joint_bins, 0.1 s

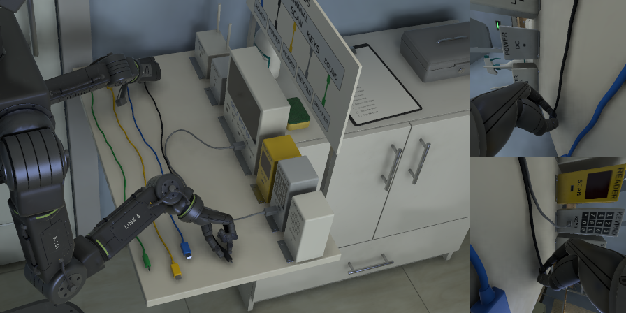R joints -3 5 -21 104 -45 -73 5, 462 -223 867, 6 -70 -71, 100 8 0, 3, tips 13 28 105, 14 49 106, 5 37 62, -8 34 55, -18 33 49. L joints -1 14 2 99 -21 -53 -15, 503 390 867, 11 70 -71, -99 16 0, 3, tips 13 -26 104, 14 -47 105, 5 -37 61, -9 -34 54, -18 -33 49. Torso joints 826. Base. Camera -84 -1143 2263, 35 60 -72, 90 -42 9

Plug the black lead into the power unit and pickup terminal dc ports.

128 132 126 138 138 128 116 0 128 126 129 127 131 129 128 128 128 128 128 128 128 128 128 126 138 126 136 145 128 119 0 128 129 128 127 127 128 128 128 127 128 128 127 128 128 128 128 128 128 128
